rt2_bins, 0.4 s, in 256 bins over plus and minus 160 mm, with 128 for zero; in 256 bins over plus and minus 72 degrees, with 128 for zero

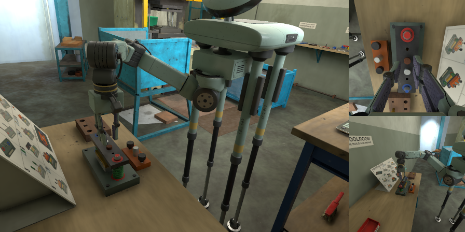R 687 -24 141, 0 0 -100, 98 -18 0, 27. Base. Camera 1000 522 523, -67 -60 -44, -69 72 7

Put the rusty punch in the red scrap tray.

0 128 128 111 128 128 128 198 128 128 128
